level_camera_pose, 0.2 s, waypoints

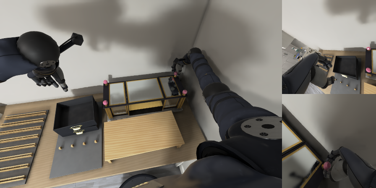R 252 625 681, 4 99 -9, -36 10 93, 25, tips 15 26 124, 24 66 125, 6 67 125, -10 40 66, -21 39 59. L -297 353 315, 0 100 -1, 82 0 -57, 29, tips 15 -25 124, 24 -68 125, 7 -69 125, -10 -40 66, -21 -39 60. Base. Head -25 52. Camera 828, 0 79 62, 100 0 0
R563656420504599491464510593025t500500500i500500500m500500500r500500500l500500500 L426588329500600499582500443029t500500500i500500500m500500500r500500500l500500500 B500500500 E500500

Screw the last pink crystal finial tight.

R563656420503599490467510594005t503528490i498487496m500489495r500500498l501500497
